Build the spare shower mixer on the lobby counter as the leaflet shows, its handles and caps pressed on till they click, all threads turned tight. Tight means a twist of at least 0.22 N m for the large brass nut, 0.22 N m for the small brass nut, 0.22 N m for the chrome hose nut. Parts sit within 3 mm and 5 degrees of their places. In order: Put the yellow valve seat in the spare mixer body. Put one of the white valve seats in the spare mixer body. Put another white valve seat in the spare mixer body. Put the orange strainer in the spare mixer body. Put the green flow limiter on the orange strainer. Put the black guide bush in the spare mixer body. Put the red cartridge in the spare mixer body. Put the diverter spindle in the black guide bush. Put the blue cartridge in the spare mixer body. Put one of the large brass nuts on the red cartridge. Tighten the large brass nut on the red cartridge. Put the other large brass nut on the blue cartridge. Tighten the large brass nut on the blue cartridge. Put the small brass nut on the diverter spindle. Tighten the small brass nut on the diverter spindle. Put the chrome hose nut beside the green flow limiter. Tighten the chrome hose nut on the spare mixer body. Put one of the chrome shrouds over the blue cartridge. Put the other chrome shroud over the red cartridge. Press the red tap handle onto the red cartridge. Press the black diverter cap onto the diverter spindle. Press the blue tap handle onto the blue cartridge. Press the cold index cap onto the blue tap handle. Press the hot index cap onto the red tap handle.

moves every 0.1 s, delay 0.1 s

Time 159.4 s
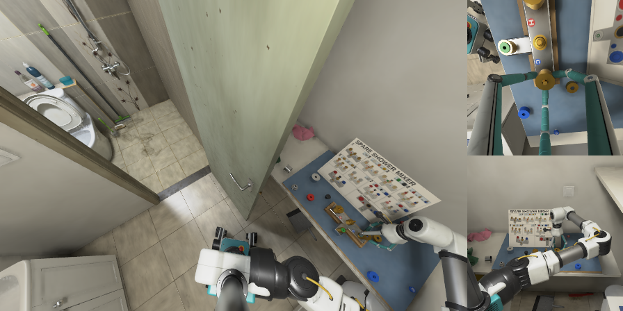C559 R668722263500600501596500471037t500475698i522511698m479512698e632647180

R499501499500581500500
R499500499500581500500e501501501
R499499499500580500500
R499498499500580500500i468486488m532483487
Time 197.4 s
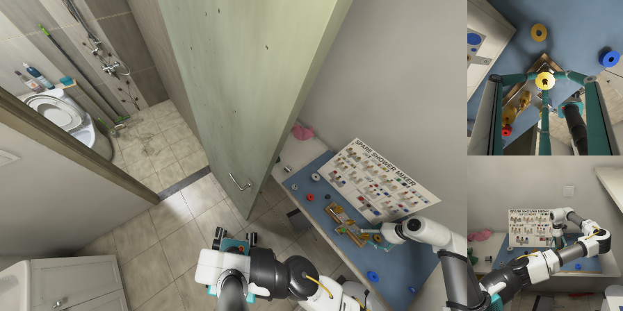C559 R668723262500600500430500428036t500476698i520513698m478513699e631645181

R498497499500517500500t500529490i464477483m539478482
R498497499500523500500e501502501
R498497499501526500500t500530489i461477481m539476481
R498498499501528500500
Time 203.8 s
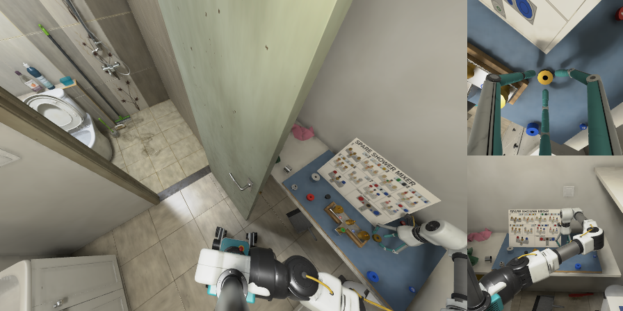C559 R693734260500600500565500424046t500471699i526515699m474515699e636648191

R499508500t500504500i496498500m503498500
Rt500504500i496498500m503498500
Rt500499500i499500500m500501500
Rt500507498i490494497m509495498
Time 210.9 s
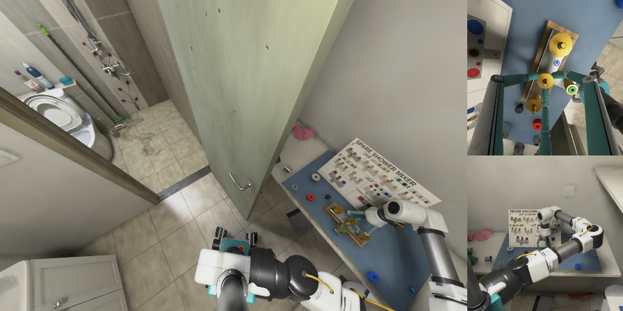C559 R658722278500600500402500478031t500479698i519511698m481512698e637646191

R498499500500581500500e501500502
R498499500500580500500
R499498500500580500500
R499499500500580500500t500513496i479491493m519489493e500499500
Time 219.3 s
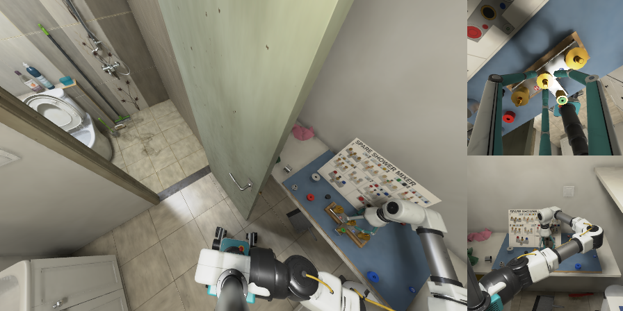C559 R658723279500600500462500407043t500472700i524514699m476515699e637647192

R499499499500418500500e500502499
R499499499500419500500
R499498499500419500500
R499498499500419500500e500503499
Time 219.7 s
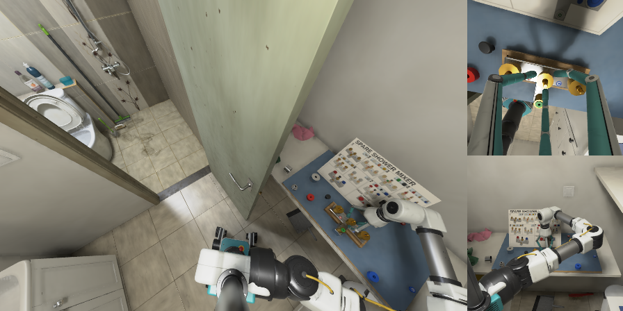C559 R658723279500600500547500412043t500472700i524514699m476515699e637647192

R499498499500418500500
R499499500501418500500
R498499500500418500500e500502499
R498498500500419500500
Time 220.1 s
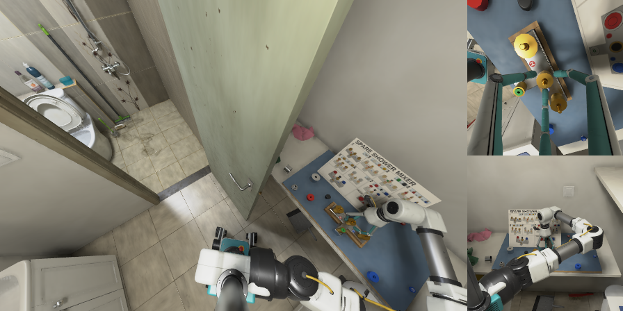C559 R658723279500600500598500481043t500472700i524514699m476515699e637647191

R498498499500419500500t500504500i498499501m501499501
R499498499500418500500t500506500i496498501m503497501e500502499
R499499499500422500500i496498500m504497500
R499499499500443500500t500502499i498499499m502499499
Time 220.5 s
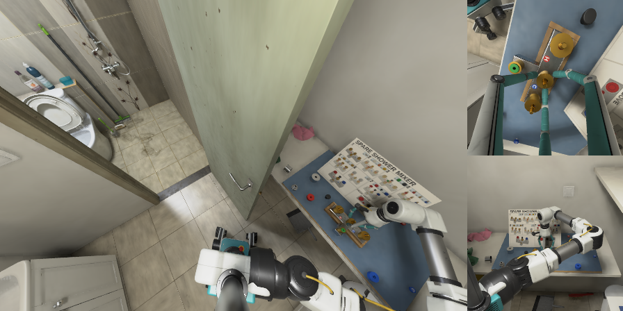C559 R658723279500600500578500563036t500476700i521512700m479512700e637648191

R499499500500467500500t500508497i491495497m509495497
Rt500516494i481489493m518490493
R499498500t500525492i471482488m530483488
Rt500533487i461476481m540478481
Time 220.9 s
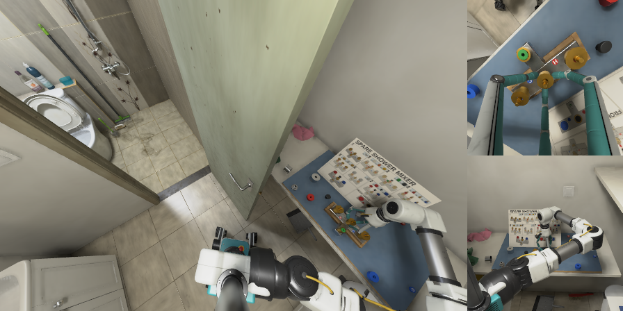C559 R658723279500600500557500582031t500478699i519512699m481511698e637648192

Rt500534486i460475479m541477479
R499498500500504500500t500530489i465479483m535480484
R499497500500524500500t500525491i470481486m530483487e500502499
R499497500500548500500t500528490i466479484m534480484
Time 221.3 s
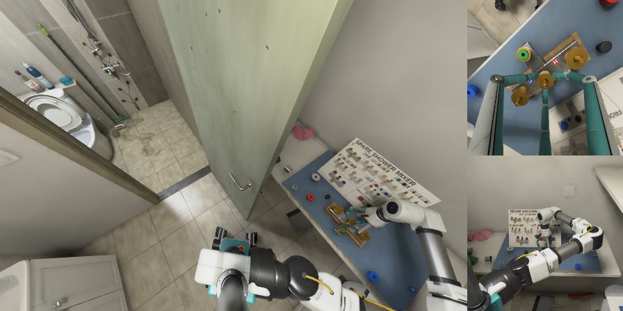C559 R658723279500600500561500579031t500479698i519511699m482512698e637648192

R499498500500567500500t500532488i461478481m537477482
R499498500500576500500e500501499
R499498500500580499500
R499498500500581499500t500531488m536477482
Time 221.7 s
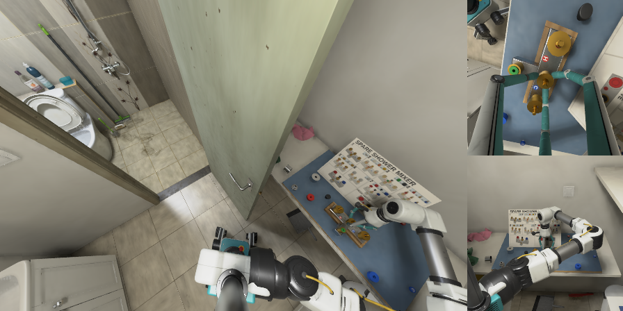C559 R657723279500600500600500506030t500479698i519511699m482511698e637648192

R499498500500582500500e500500500
R499498500500582500500
R499498499501582500500
R499498499500581500500e500500500
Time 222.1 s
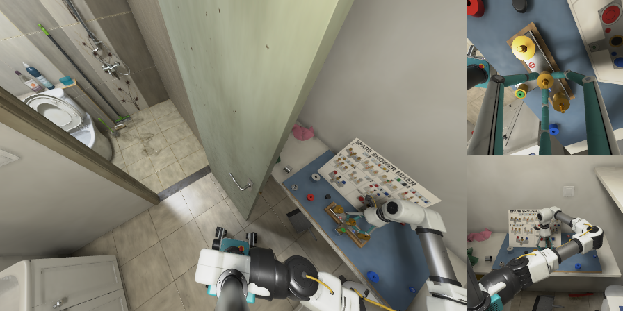C559 R657723279500600500576500435030t500479698i519511699m481511698e637647192

R499498499500581500500
R499498499500581500500t500527490i466480484m532479484
R499498499500581500500t500521493i473485489m525483489e500499500
R499498499500581500500
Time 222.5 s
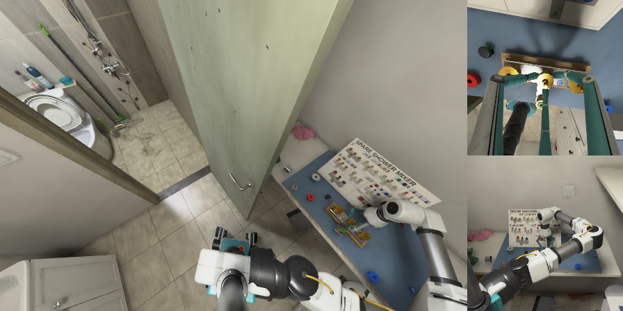C559 R657723279500600500498500400031t500479698i519511699m481511698e637646191

R499498499500581500500t500522493i472484488m526482489e500500500
R499498499500581500500
R499498499500581500500e500500500
R499498499500581500500
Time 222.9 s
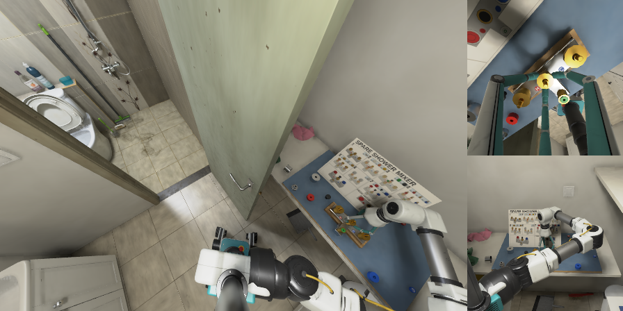C559 R658723278500600500422500437031t500479698i519511699m481511699e637646191

R499498499500582500500e501502502
R498498499500582500500
R498498499500581500500
R498498499500581500500
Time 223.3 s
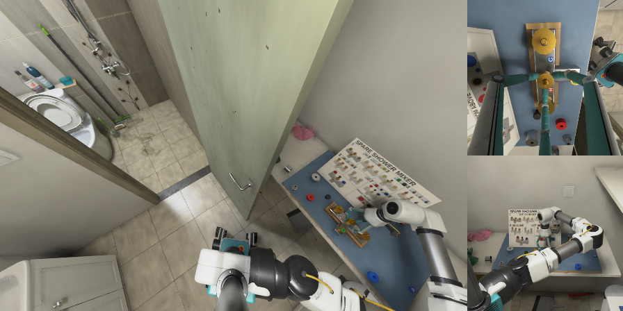C559 R658723279500600500402500520031t500479698i519511699m481511699e637646191

R498498500500581500500e500498500
R498498500500581500500t500516495i479488492m519486492
R498498500500581500500t500506499i493496498m507495498e501502502
R499498500500578500500t500499500i500501500m499500500
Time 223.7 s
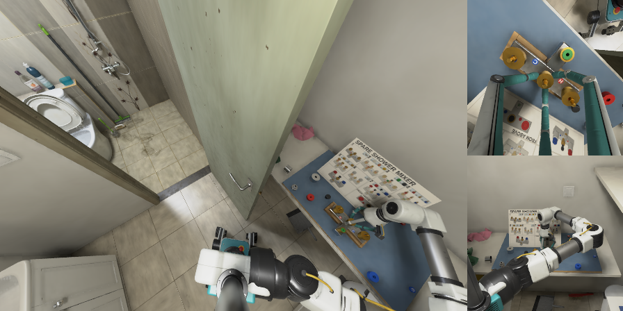C559 R657723279500600500452500588032t500478699i520511699m481511699e637645192

R499498499500559500500i501501500m499501500
R499498499500533500500t500499500i501501500m498501500
R498498499500494500500t500499500i501501500m498501500
R498498499500460500500t500498500i501501500e500503499
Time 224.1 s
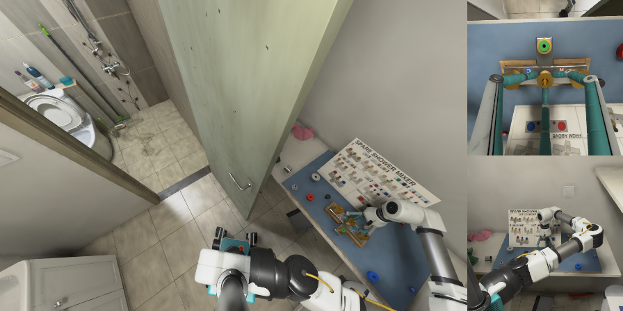C559 R658723279500600500497500600037t500475699i522512699m479513699e637645192

R498499499500436500500
R499499499500425500500i501501500m499501500
R499499499500422500500t500499500i501501500m498501500e500502499
R499498500500421500500t500498500i501501500
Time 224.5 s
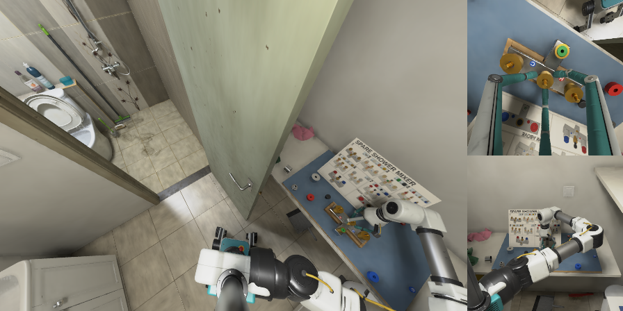C559 R657723279500600500431500573040t500474699i523513699m477514699e637645192

R499498500500421500500i501501500
R499498500500420500500e501504501
R499499499500420500500
R499499499501420500500t500500501
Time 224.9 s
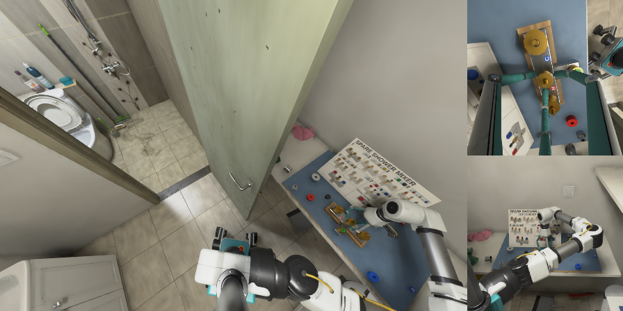C559 R658723279500600500401500485043t500472699i524514699m476514699e637646192

R499499499501420500500e500502500
R498498499501421500500
R498498499500421499500m499500501
R498498499500421499500e500503499
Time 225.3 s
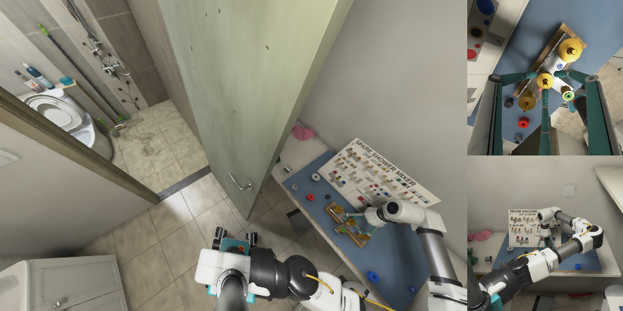C559 R657723279499600500438500421043t500472700i524514699m476514699e637646191

R499498499500420499500
R499498500500420500500
R499499500500420500500e501503502
R498499499500420500500
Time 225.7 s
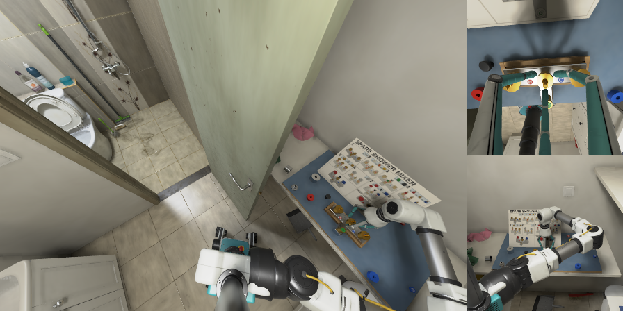C559 R658723279500600500519500402044t500472700i524514699m475514700e637647192

R498499499500420500500
R499498499500420500500e500502499
R499498499500421500500
R499498499500421500500
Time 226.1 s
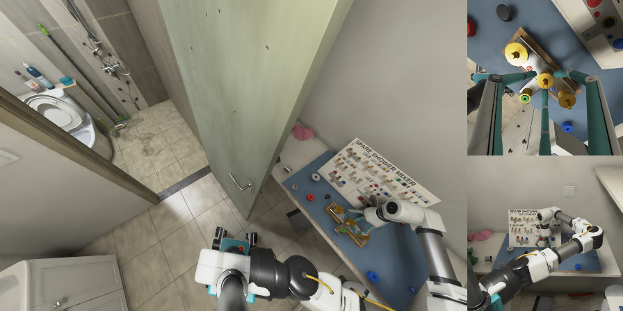C559 R658723279500600500587500451044t500472700i524514699m475514700e637647192

R499499499500421500500e500503499
R498499499500420500500t500503500i498499501m503498500
R498499500500420500500t500506500i496498501m505497500
R498498500500424500500i496497500m505497500e501503502
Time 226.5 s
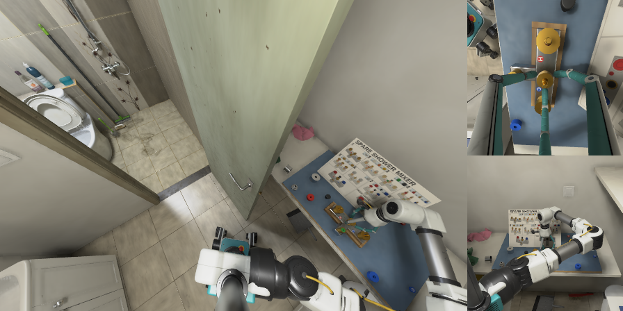C559 R658723279500600500594500534038t500475700i522513700m478512700e637648192

R499498500500444500500t500504499i495497499m505497499
Rt500514495i483490493m518490493
R499499499500486500500t500523491i473484488m529484487
Rt500515495i482489493m520490493
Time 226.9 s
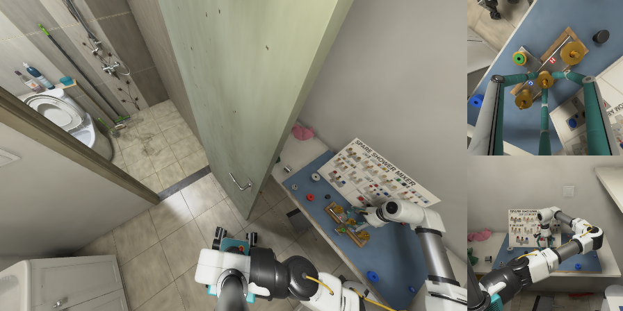C559 R657724279500600500568500574031t500478699i519511699m480510699e637648192

Rt500516495i481488493m521490492
Rt500518494i478486491m525488490
R499498500500504500500t500519494i477485490m526487490
R499498500500522500500
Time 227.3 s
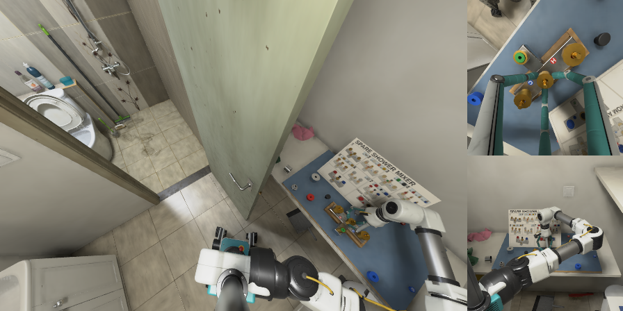C559 R658724279500600500568500573031t500478698i519511699m481511699e637648192

R499498500500544500500i476485490
R499498500500561500500i476487490m524486490e500500500
R499498499500570500500t500521493i474486489m526485489
R499498500500572500500t500524492i470484487m529483487
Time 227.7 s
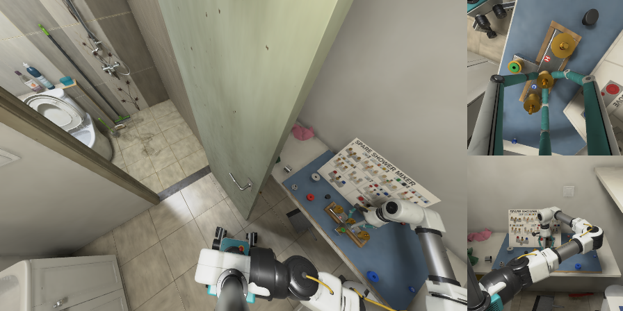C559 R658723279500600500596500529031t500478698i519510699m481511699e637648192

R499498500500573500500t500526490i467482485m533480485e500501499
R499498500500574500500t500523492i470484487m529482487
R499498499500574500500t500526491i467482486m533481485
R499498499500574500500t500528490i465481484m535479483
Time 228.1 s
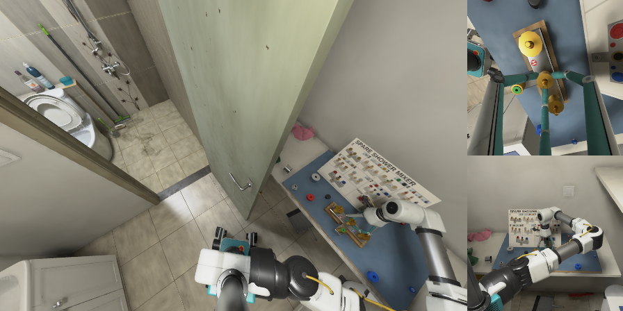C559 R658724279500600500583500444030t500479698i519511699m481511699e637648192

R499498499500574500500e500500500
R499498499500574500500t500527490
R499498499500574500500t500524492i470483487m531482486
R499498499500574500500t500518495i476487491m524486491e500500500
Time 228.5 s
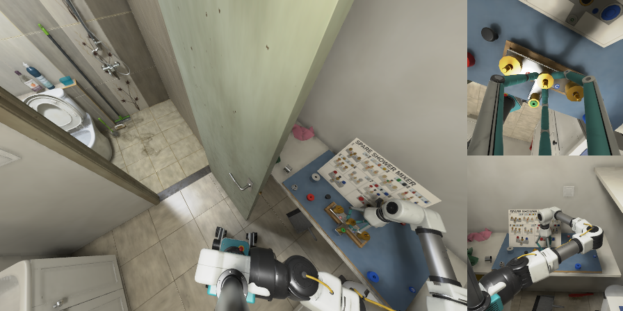C559 R658724279500600500528500404030t500479698i519511699m481511699e637647192

R499498499500574500500
R499498499500574500500m524485490
R499498499500574500500t500518494i476487491e500500500
R499498500500574500500
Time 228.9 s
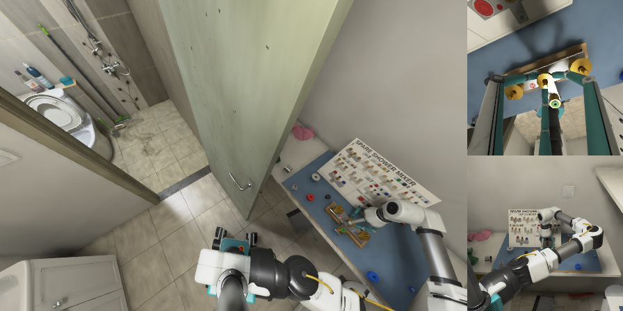C559 R658724279500600500450500413031t500478698i519511699m481511699e637646191

R499498500500571500500
R499498500500558500500
R498498499500543500500
R498498499500531499500e500502499
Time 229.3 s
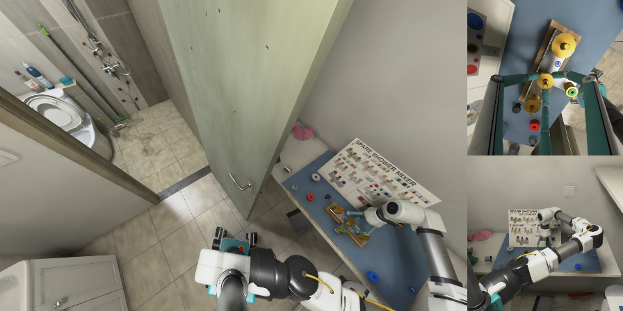C559 R658724279500600500407500463031t500479698i520510699m482512699e637646192

R498498499500524499500t500521493i471486488m527482488
R499498499500522500500t500524492i467485486m530479486
R499498499500521500500t500527491i464483484m533477484
R499498499500517500500m532477484
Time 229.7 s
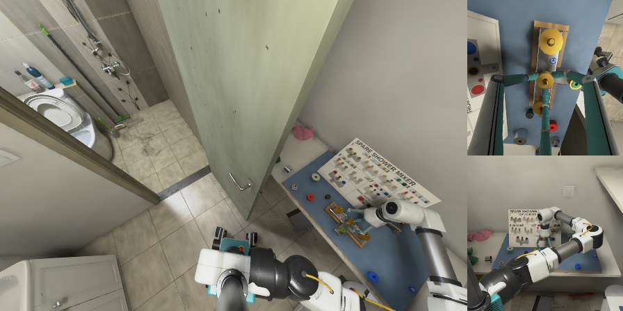C559 R658724279500600500401500487030t500479698i520510699m482512699e637646192

R498498499500513500500t500526491i464484484
R498498499500510500500t500525491i465485485m531477484
R498498499500508500500
R499497499500508500500
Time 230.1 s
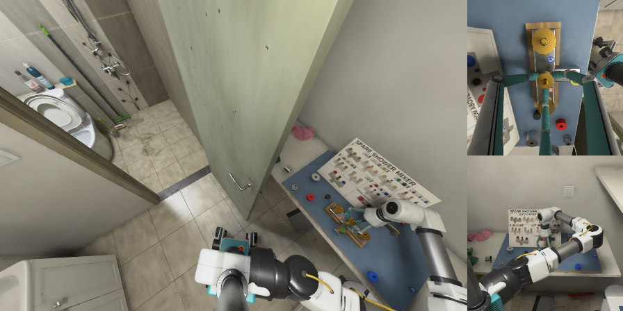C559 R657724279500600500400500501030t500479698i520510699m482512699e637646192

R499497499500508499500t500526491i463485484m531476484
R499498499500508499500
R499498499500500500500
Rm531475484
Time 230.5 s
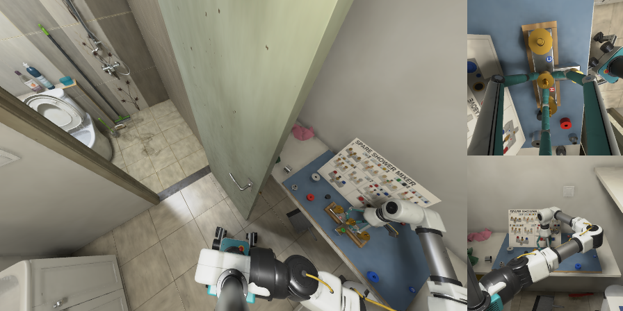C559 R658724279500600500400500506030t500479698i520510699m482512699e637646192

hold
hold
hold
R498498499500511500500i463486484m531475484
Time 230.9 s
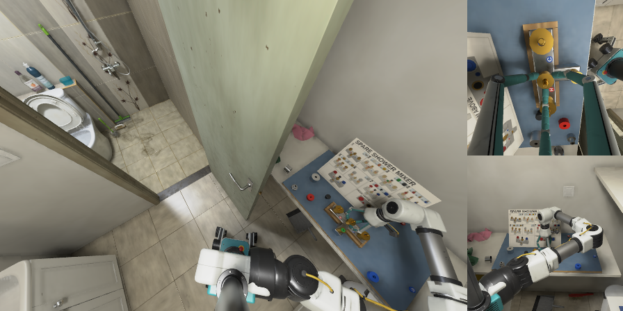C559 R658724279499600500400499504030t500479698i519510699m482511699e637646192

R498498499500520500500
R498498499500520500500
hold
hold
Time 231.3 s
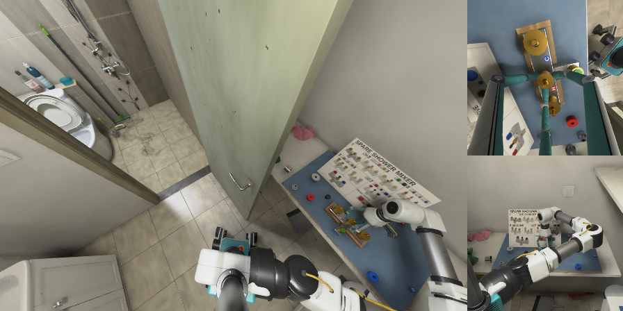C559 R657724279499600500402499520030t500479698i519510699m482512699e637645192

Rt500525491i463487484m530474484
hold
hold
R499498499500502499500t500513496i480494493m516486493
Rt500501500i500500501m500500501
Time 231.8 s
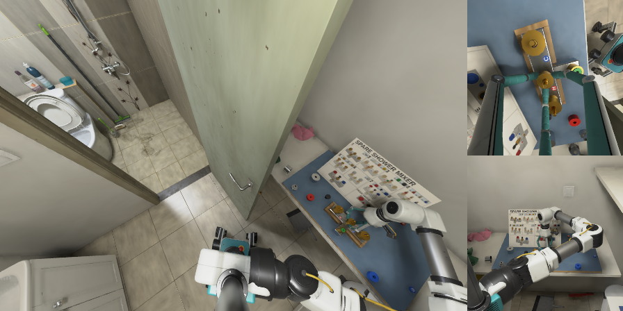C559 R657724279499600500402499522031t500479698i520510699m482512699e637645192

Rt500499500i501500500m499500500
R498497499t500499500i501501500m499500500
R498489499500500500500t500498499m499500499
R497477500500498500500t500498500i501502500m498500500
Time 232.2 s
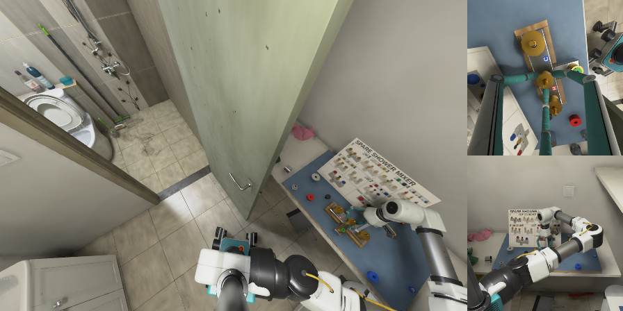C559 R658723279500600500403500523036t500476699i522511699m480514699e637645192

R492459505500489500500t500495501i504503500m495502500e502502504
R483448513500479500500i503503500m495501500e505504511
R466455528500466500500t500496500i503503500m496501500e511510527
R450471542500457500500t500498500
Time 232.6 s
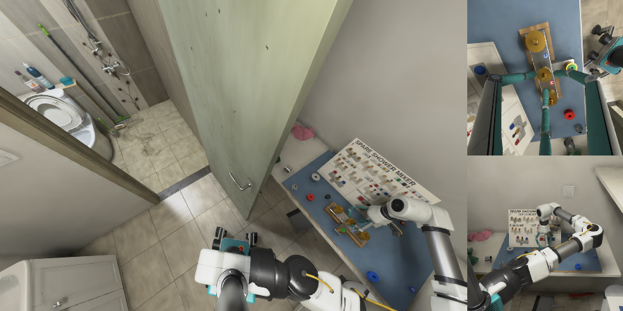C559 R655712281500600500401500510045t500471699i525514699m475515699e638646195

R438490552500451500500
R434502556500449500500
R432508557500448500500
R431510557500448500500
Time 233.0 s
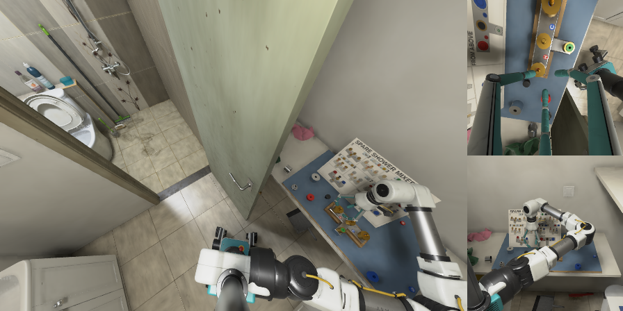C559 R637709297500600500409500460048t500470699i526515699m474515699e643651212

R430511558500448500500
R430512557500448500500
R432514557501449500500
R434518554501450500500t500499500
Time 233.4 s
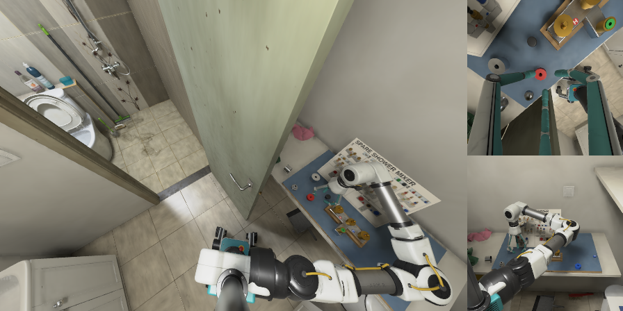C559 R614713317501600499451500413048t500470699i526515699m474515699e645657237

R444526546501454500500
R456533535501460500500e490515543
R473534521501471501500
R486529510501481501500
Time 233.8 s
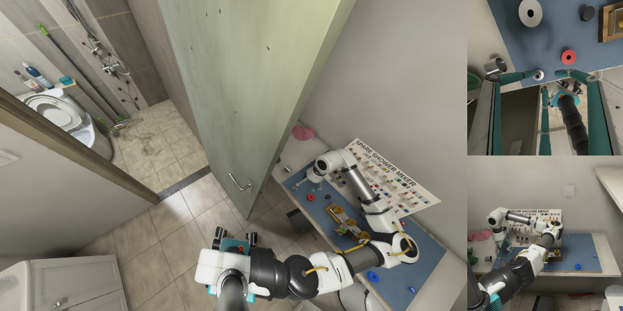C559 R599722330501600500494500400048t500469699i526515699m474515699e642662254

R494518503
R498509500
hold
hold
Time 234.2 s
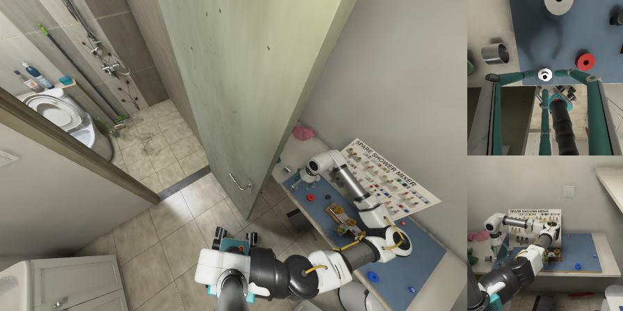C559 R598727331500600500503500400048t500469699i526515699m474515699e642664254

hold
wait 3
R499499498
hold
hold
